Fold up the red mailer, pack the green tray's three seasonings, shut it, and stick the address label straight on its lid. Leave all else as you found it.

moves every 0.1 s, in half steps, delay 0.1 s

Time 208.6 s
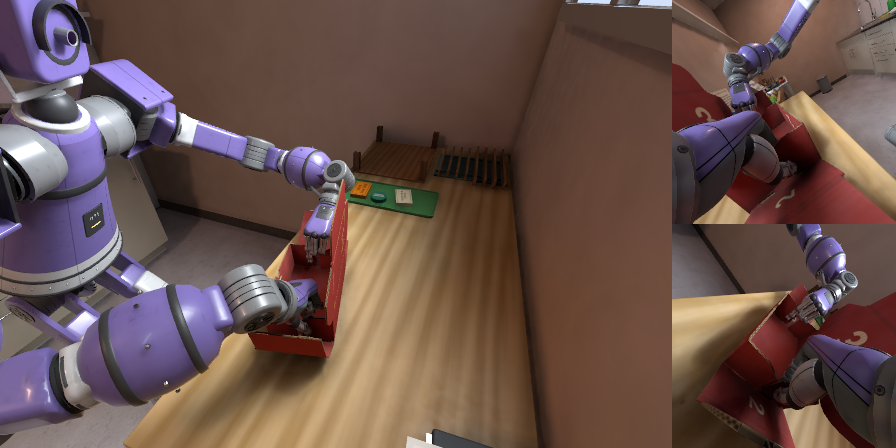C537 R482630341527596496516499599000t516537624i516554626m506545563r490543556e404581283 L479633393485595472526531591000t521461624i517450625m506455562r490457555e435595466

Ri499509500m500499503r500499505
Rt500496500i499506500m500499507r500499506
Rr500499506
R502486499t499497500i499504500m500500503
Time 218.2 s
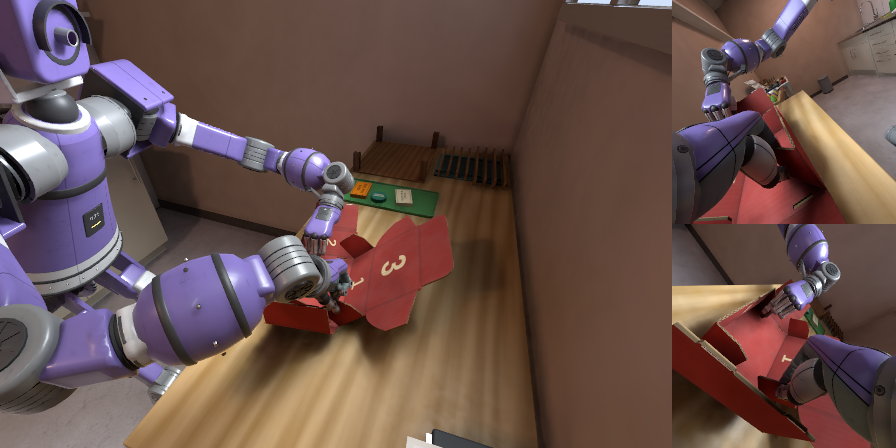C537 R495624348527596495519500598000t515542624i516555625m506543573r490540565e415578293 L479635393484594471525532591000t508463623i518456623m506454560r490457555e435596466

Rm500500497r500500497
Rm500500497r500500497
Rm500500497r500500497
hold
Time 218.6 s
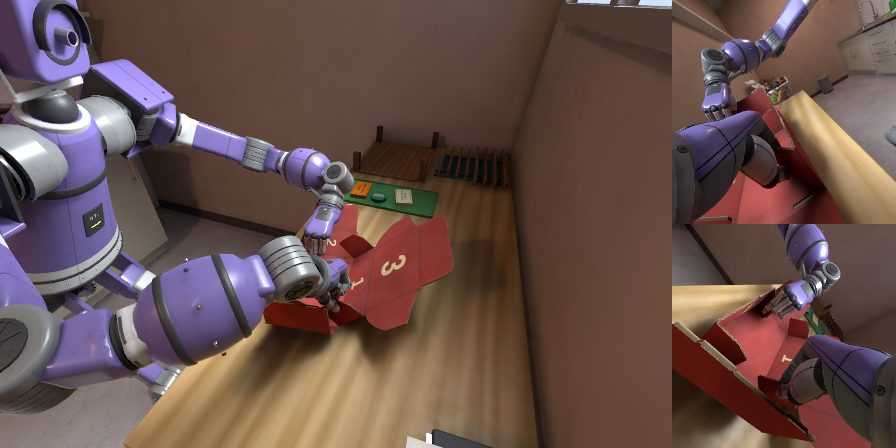C537 R495624348527596495519500598000t515543624i516554625m506543569r490540560e415578293 L479635393484594471525532591000t508463623i518456623m506454560r490457555e435596466

Rm500500497r500501497
R496502500
R490504503m500500497r500501498
R486508503
R480510504m500501498r500501499
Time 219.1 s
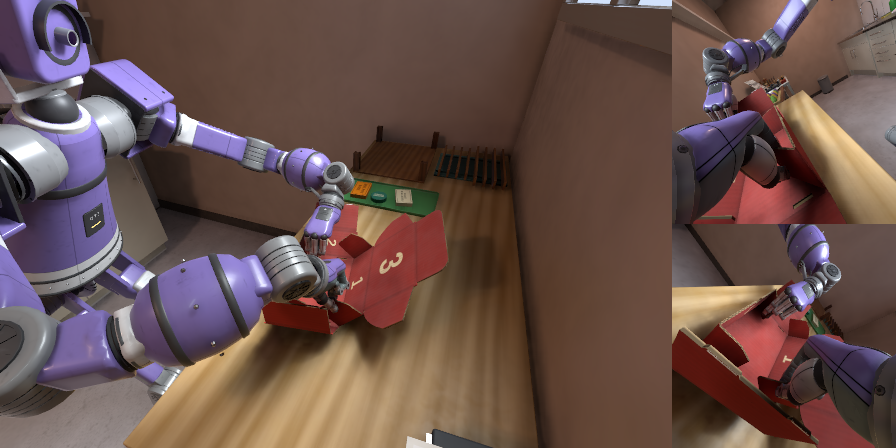C537 R494624348528596495519500598000t515543624i516554625m506544565r490541557e415578292 L479635393484594471525532591000t508463623i518456623m506454560r490457555e435596466

R477514504
R477518504
R480520504
R483522502e491502491
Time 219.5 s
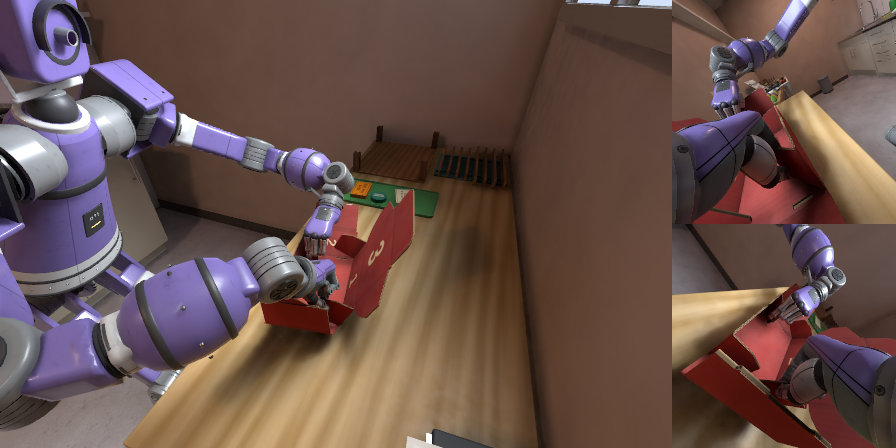C537 R489625349528596495519500598000t515543624i516554625m506545564r490542556e412579289 L479635393484594471525532591000t508463623i518456623m506454560r490457555e435596466

R486522503
R489520501
R496518500
R497514499
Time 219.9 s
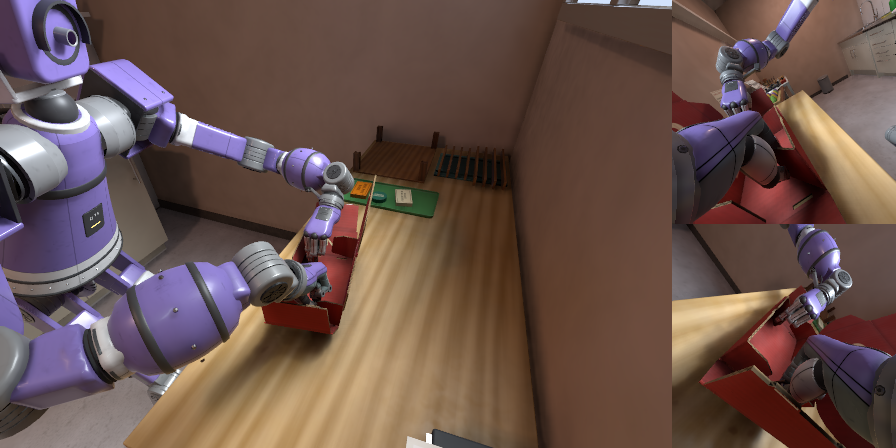C537 R485628350528596495519499598000t515543624i516554625m506545564r490542556e410580287 L479635393484594471525532591000t508463623i518456623m506454560r490457555e435596466

hold
hold
hold
R500514500 L500520496
